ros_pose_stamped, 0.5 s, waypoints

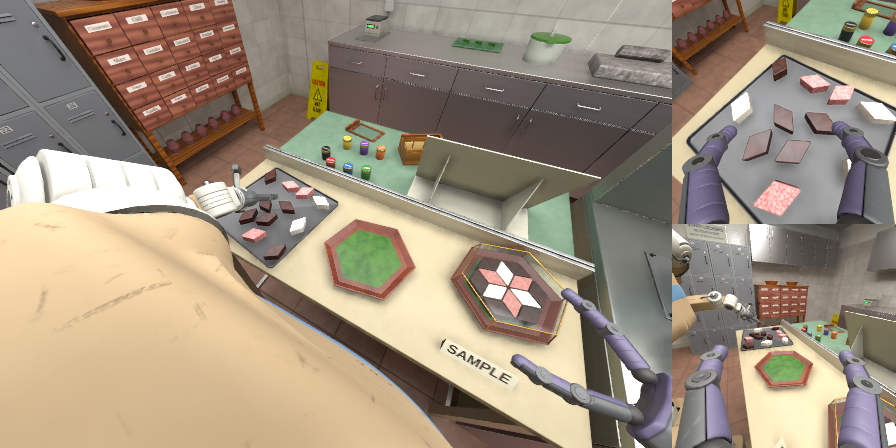R 326 -109 299, 17 98 -7, 98 -17 -2, 126, tips 0 -74 146, 0 74 147. L 251 588 123, 52 51 -68, 71 -71 1, 112, tips 0 65 147, 0 -64 147. Base. Head 44 52. Camera 67 53 631, 44 43 -79, 69 -72 0
right_pose: {position: {x: 0.3258, y: -0.1085, z: 0.2994}, orientation: {x: -0.566, y: -0.464, z: -0.517, w: 0.444}}
right_gripper: {position: 0.1261}
right_thumb: {thumb_x: 0.0000, thumb_y: -0.0744, thumb_z: 0.1461}
right_index: {index_x: 0.0000, index_y: 0.0736, index_z: 0.1467}
left_pose: {position: {x: 0.2506, y: 0.5877, z: 0.1233}, orientation: {x: -0.847, y: -0.351, z: -0.371, w: 0.150}}
left_gripper: {position: 0.1124}
left_thumb: {thumb_x: 0.0000, thumb_y: 0.0648, thumb_z: 0.1465}
left_index: {index_x: 0.0000, index_y: -0.0642, index_z: 0.1472}
base: {forward: 0.0000, left: 0.0000, turn_left: 0.000}
head: {pan: 0.765, tilt: 0.909}

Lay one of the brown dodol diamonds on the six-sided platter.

right_pose: {position: {x: 0.3251, y: -0.1083, z: 0.2996}, orientation: {x: -0.565, y: -0.464, z: -0.518, w: 0.444}}
left_pose: {position: {x: 0.2615, y: 0.5983, z: 0.1005}, orientation: {x: -0.849, y: -0.343, z: -0.372, w: 0.149}}
left_gripper: {position: 0.0799}
left_thumb: {thumb_x: 0.0000, thumb_y: 0.0519, thumb_z: 0.1458}
left_index: {index_x: 0.0000, index_y: -0.0420, index_z: 0.1464}
base: {forward: 0.0001, left: -0.0001, turn_left: 0.000}
head: {pan: 0.757, tilt: 0.907}
